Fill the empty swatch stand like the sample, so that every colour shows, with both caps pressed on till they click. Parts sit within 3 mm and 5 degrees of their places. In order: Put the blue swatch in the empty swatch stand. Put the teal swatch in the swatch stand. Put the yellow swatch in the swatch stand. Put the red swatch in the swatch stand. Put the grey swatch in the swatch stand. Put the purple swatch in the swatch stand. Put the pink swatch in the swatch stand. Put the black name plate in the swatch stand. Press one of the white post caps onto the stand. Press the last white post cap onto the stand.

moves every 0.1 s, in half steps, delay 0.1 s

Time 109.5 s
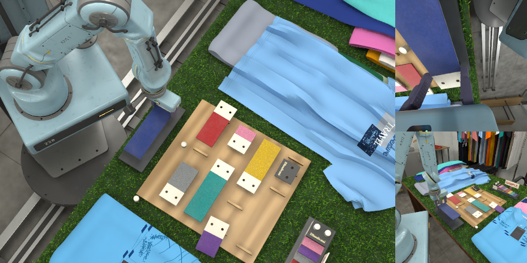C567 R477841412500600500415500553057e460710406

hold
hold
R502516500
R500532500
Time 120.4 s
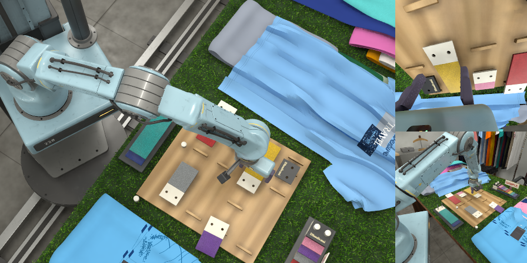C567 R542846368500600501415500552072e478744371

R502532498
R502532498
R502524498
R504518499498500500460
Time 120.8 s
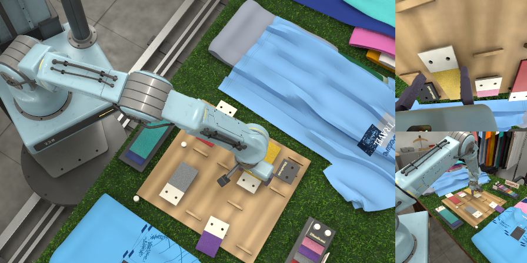C567 R542852368500600501415500552072e479748371

R504508499498500500460
R504502499500500500460
R502500498500500500460
R500500498500500500490
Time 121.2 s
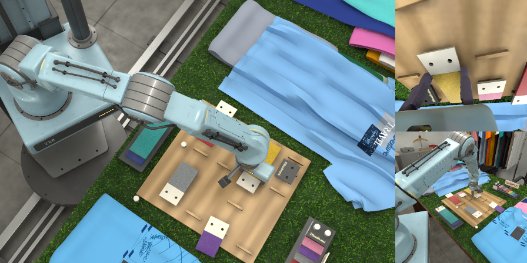C567 R543854367500600500415500552058e480750371

R500500500500500500490
R500500500500500500490
hold
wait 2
R500474500
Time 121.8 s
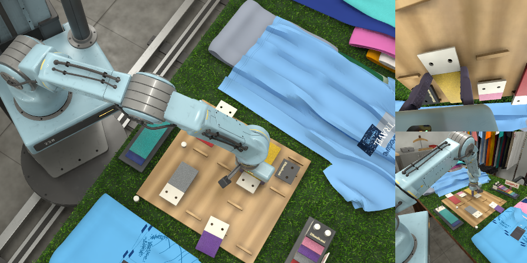C567 R543854367500600500415500552057e480750371

R500442500
R498408500502504500500
R493396505502512500500
R474414513500540500500
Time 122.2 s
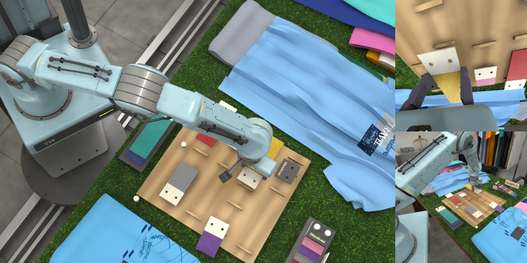C567 R543839367500600500416500554057e477743372

R458446523500568500500
R448478528500582502500
R447496531500586502500
R445504531500588500500
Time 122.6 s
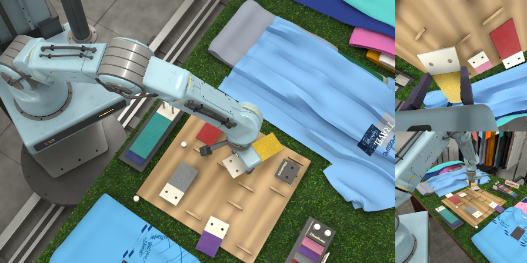C567 R533829372500600500454500589057e470728378

R447506529502586500500
R447506529502588500500
R447506529500588500500
R445506531500588500500
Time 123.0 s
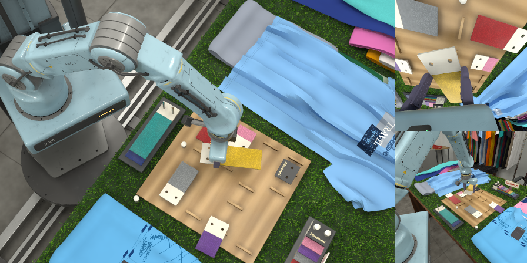C567 R521831379500600500518500598057e467720387

R445506531500588500500
R445506529500588500500
R447506529500586502500
R447506529502586502500
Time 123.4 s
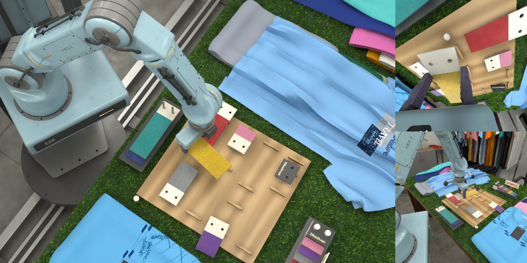C567 R509832385501600500575500566057e464715398

R447506531502588500500
R447504529500588500500
R445506529500588500500
R447508531500586500500
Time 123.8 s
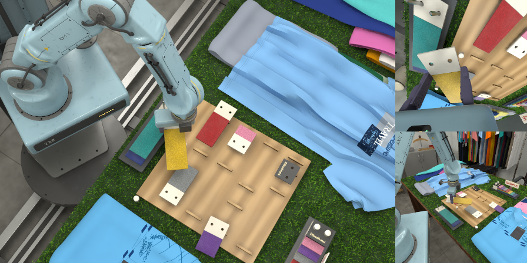C567 R497833392500600500600500505057e462711407

R448510528500582500500
R459520522500562500500
R474528513502540500500
R489520504502520502500
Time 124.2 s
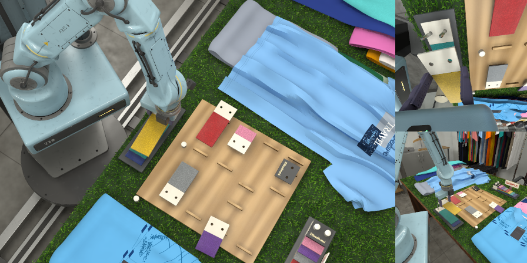C567 R487837397500600499588499453057e460710414

R496506501
R498500502500500500500
hold
hold
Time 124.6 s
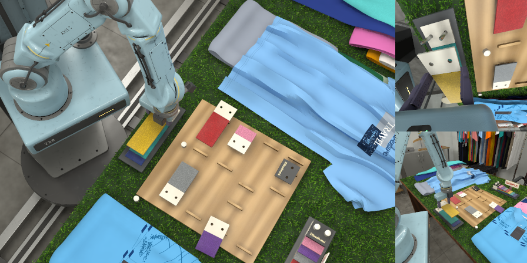C567 R486838397500600500585500448057e462711413

R507500517500498500500
R513502534
R513508536500498500500
R510514529500498500500
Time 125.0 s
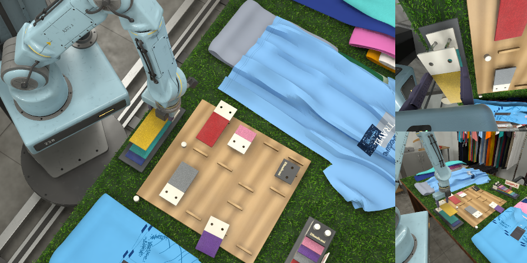C567 R488839402500600500586500449057e462711416

R505516515
R503516506
hold
hold
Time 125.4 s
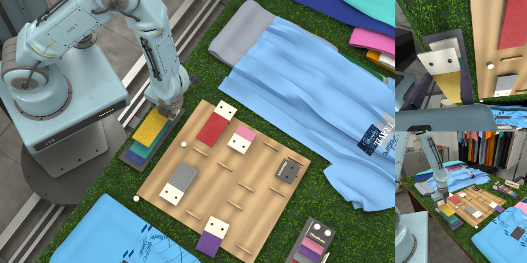C567 R489842405500600500586500449057e465714418

R500500500
hold
R500502500
R500512500
R500524500
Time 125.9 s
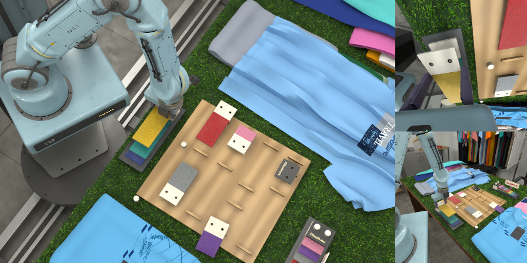C567 R489843405500600500586500449057e465714418

R502534500
R500536500
R500532500
R500522500500500500510
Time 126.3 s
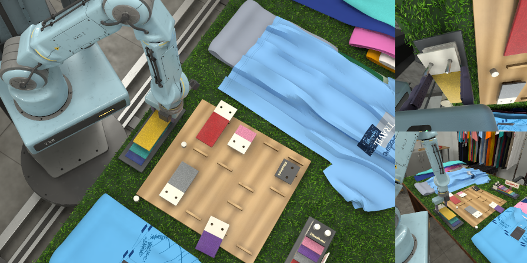C567 R489850405500600500586500449057e470719414

R500510500
R500504500
hold
hold
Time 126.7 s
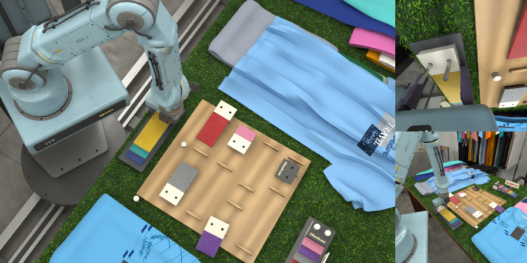C567 R489852405500600500586500450067e473721412

hold
R504470497500500500505
R511440496
R538428499
R572440502500502500500
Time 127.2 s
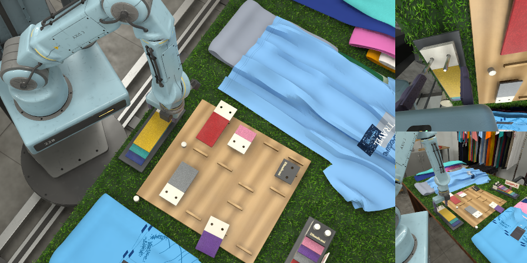C567 R490846404500600500586500450072e468717416

R601472505
R621506505500502500500
R629526503
R625524506500502500500
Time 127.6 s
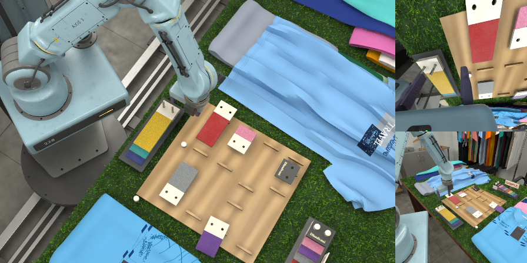C567 R510839405500600500586500448072e471720426

R603520506
R578516503
R545510501
hold
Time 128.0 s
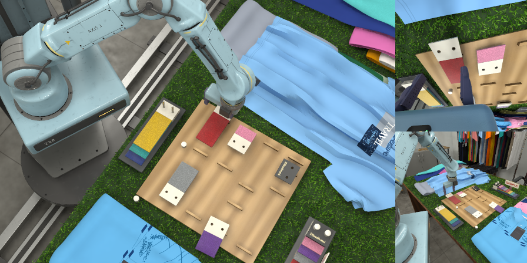C567 R533843406499600500585501447072e481734429

R502500500500500498500
hold
hold
hold
R498516502504502497500
